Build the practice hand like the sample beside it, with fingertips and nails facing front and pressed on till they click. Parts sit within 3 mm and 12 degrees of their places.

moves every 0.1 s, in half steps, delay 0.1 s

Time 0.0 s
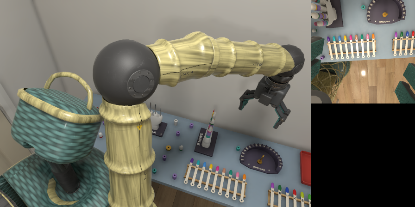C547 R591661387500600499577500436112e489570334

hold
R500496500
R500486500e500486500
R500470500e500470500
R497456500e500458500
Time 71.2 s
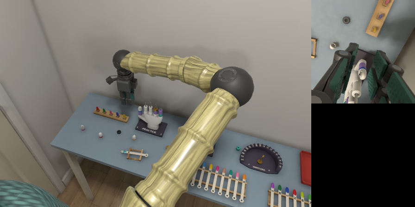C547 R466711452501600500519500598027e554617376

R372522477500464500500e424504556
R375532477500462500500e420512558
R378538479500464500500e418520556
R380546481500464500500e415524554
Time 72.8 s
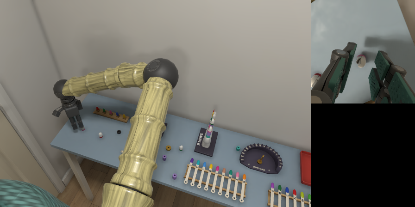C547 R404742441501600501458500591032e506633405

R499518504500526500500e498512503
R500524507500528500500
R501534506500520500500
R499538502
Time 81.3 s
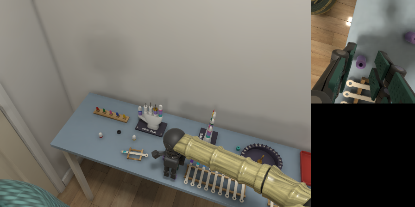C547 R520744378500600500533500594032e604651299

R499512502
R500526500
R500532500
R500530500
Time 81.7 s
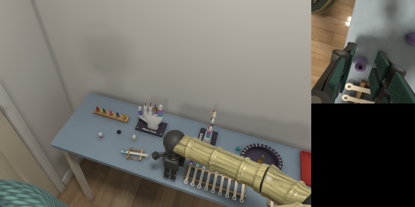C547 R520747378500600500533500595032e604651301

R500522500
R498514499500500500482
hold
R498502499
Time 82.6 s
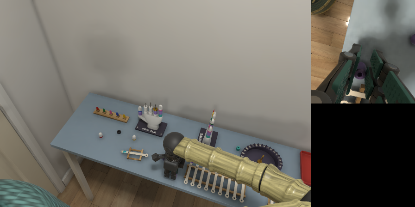C547 R519748379500600500533500595017e603651302

R482408551e490462537
R476404572e481442563
R472406584e473430577
R470414590e468432581
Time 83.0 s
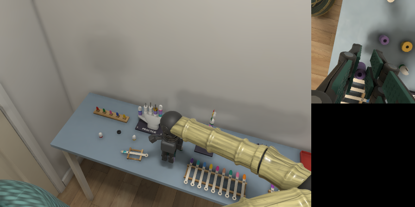C547 R516729391500600500533500594017e601644309

R469418592e463436580
R468424596e458436581
R469428599e454442578
R466432602e452448579
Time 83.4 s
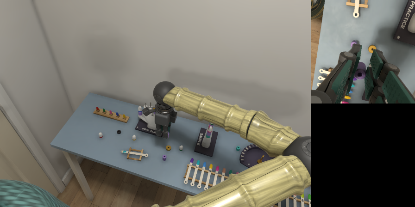C547 R510712410500600499533500594017e594629326

R465438604e446452579
R466448607e443458580
R466456607e443468577
R470478595e449480569
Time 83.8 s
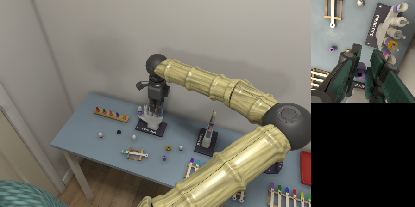C547 R502699433500600499533501594017e582619343

R477502575e457492558
R487520545503500500500e475504537
R494526521
R499518504
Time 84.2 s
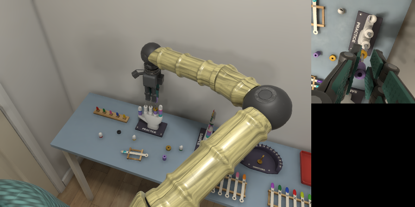C547 R498700447501600499533500595017e572616356

R500506500
hold
hold
R498510499
R498518499
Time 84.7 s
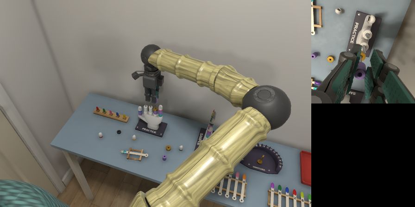C547 R498702447500600500533500595017e572617357

R498530499
R500536500
R500534500
R498526499e501514506
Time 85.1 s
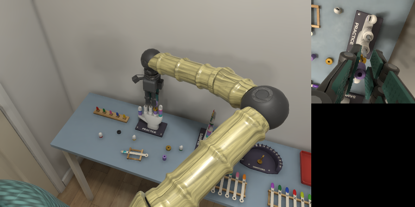C547 R498708447501600500533500595017e572619358

R498520499e502514504
R500516500e503512502
hold
hold
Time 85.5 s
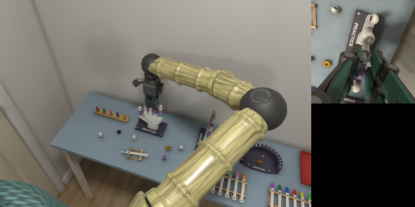C547 R498713447501600500533500595017e572621359

hold
R498500499500500500510
R498500499500500500509
hold
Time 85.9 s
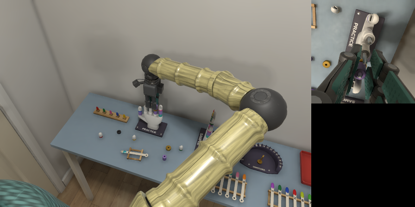C547 R498713447500600500533500595022e572621359

hold
R497484500
R497460500
R502444491
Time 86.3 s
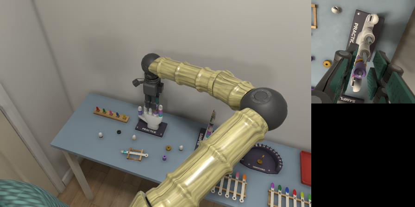C547 R498711447500600500533500595026e572621359

R505446476
R509468454500500500506e526494462
R517500430e541510448
R524532411e547522440
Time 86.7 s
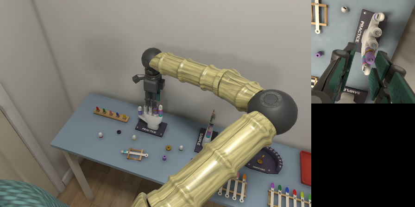C547 R499702440501600501533499594032e575617353

R524554403e549532437
R523570402e547542440
R519580407e543546445
R519588414e537548453
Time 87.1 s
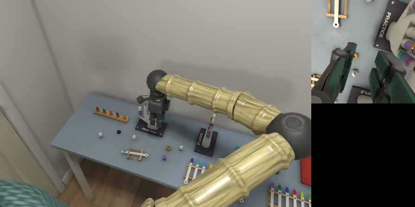C547 R505714420500600501533499594032e586623340

R517592423e533550459
R515594436
R512584454
R504568471
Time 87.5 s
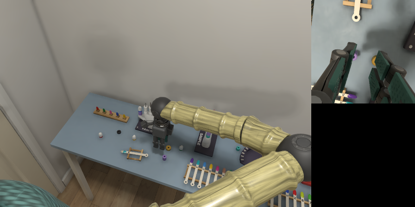C547 R508734405500600500533499595032e593634331

R501550486
R499528494
R500512500
hold
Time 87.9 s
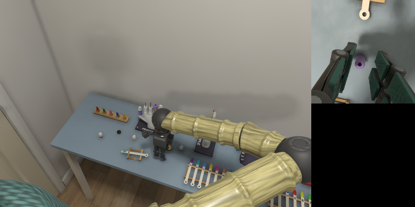C547 R509744402500600500533500595032e593637331

hold
R498498499
hold
hold
hold
R498498499
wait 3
R498512499e499510504
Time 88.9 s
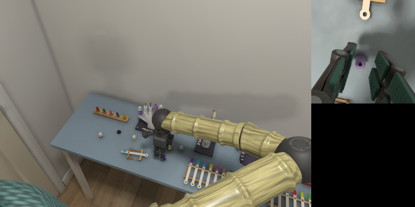C547 R509743402500600500533500595032e593637331

R498526499e498514509
R500532497e497512510
R500530500e497510510
R500522500
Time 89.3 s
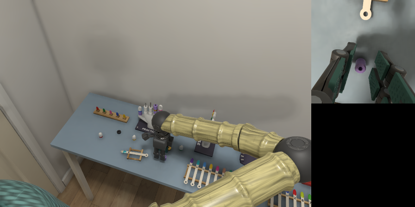C547 R509748402500600500533500595032e593639333

R500514500500500500482
R498506499
R498504499
hold
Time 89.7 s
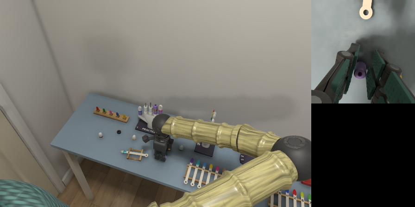C547 R509751402500600500533500595018e593640334

hold
R500502500500500500494
hold
hold
R498472503
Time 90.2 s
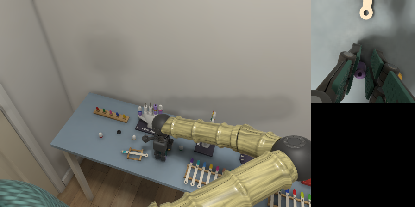C547 R509752402500600500533500595018e593640334

R496440509
R488410526e495468496
R480396547e485460514
R474394568e472450534
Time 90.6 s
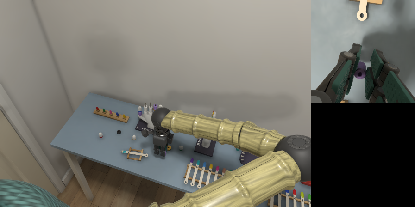C547 R508740404500600501533499594018e593636333

R470398580e461444549
R468402586e457448555
R466408592e453450557
R464416595e447456561
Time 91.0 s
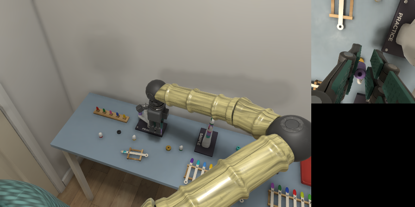C547 R502718420500600500533500595018e585625342

R464422598e443460563
R468438591e446468559
R470456580e453480553
R478482556
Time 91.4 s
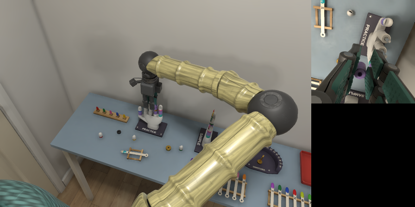C547 R495702441500600499533501595018e574616354

R488504533
R495508514
hold
hold
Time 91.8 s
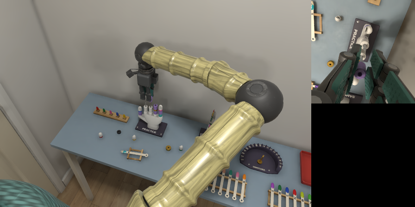C547 R492701449501600500533500594018e568616361

hold
R500508500
R500518500
R500528500
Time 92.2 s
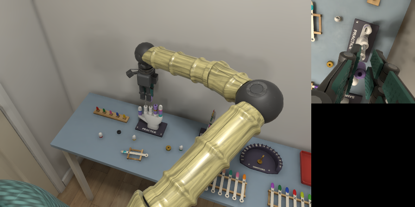C547 R492701449500600500533500595018e568616361

R498534499
R498534499
R500528500e504518505
R500522500
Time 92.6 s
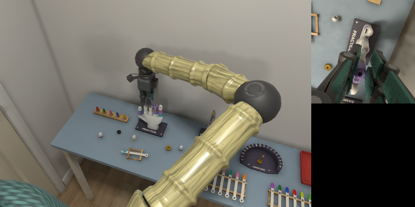C547 R492708449500600500533500594018e568618362

R498516499
R498508499
hold
hold
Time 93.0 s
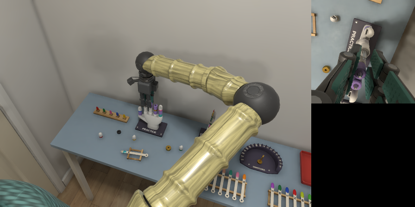C547 R492712449500600500533500595018e568620363

R500498500500500500510
R500498500500500500508
hold
R498500499
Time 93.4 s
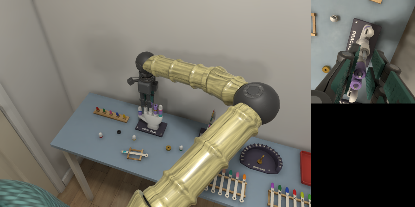C547 R492711449500600500533500595027e569620363

R497496500
R497478500
R497458500
R482456504502500501500
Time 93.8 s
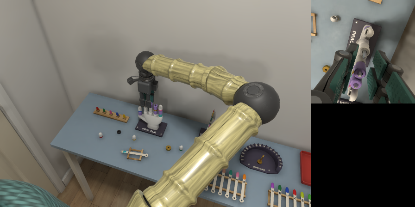C547 R492710449500600500533500595026e568619363

R462472511504500505492
R432496524506500512500e481508526
R409518532508500516500e470516540
R397536535510500517500e462524551
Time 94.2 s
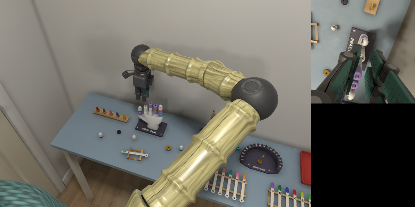C547 R484704452496600503533499595018e565617365

R388546536511500518500e457530555
R388556536511502518500e457536555
R392564534511502518500e455542554
R399574535511500518500e456548552
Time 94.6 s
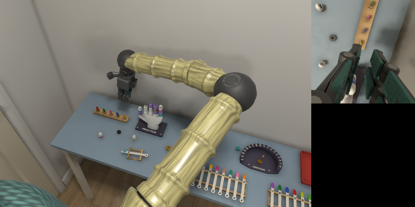C547 R462713460484598509533496594018e556623376

R410580530511500516500e457550548
R428580524509502514500e462548541
R446576515507502510500e472546531
R470558510
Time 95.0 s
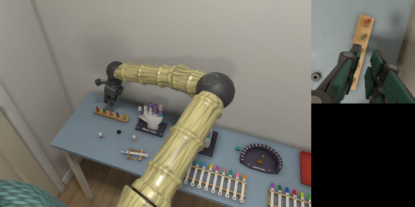C547 R443729466474595516534494594018e546632387

R486542505503500502500
R497522500
hold
hold
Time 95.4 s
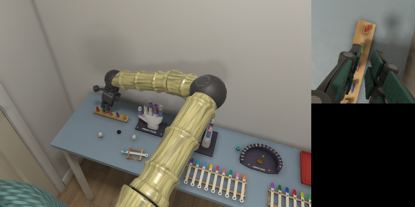C547 R439739468471594518535493593018e543637390

hold
R500510500
R500522500
R500528500
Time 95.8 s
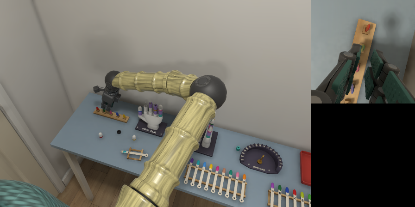C547 R439740468471594518535493593018e543638390

R500528500e499520504
R498522499
R498514499
R500504500
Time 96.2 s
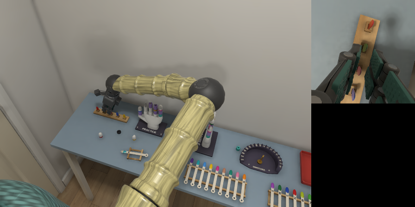C547 R439746468471594518535493593018e543641391

R500502500
R500500500500500500488
hold
hold
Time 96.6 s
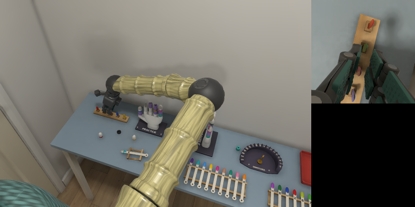C547 R439746468471594518535493593012e543641391

hold
hold
R500500500500500500497
hold
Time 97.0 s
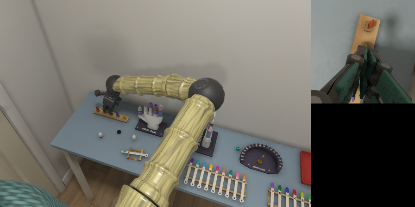C547 R439746468471594518535493593002e543641391

hold
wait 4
R500500500500500500506
hold
hold
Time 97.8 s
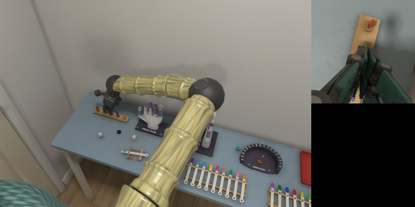C547 R439746468471594518535493593007e543641391

hold
R500500500500500500494
hold
hold
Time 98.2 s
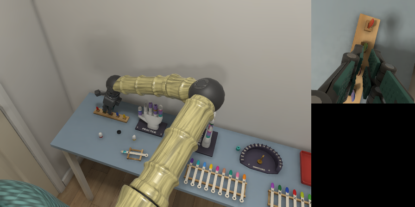C547 R439746468471594518535493593006e543642391

hold
hold
R498498499
hold
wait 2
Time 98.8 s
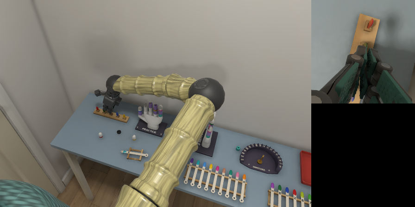C547 R439746468471594518535493593003e543641391

hold
hold
R500470500
R504438498500506500500
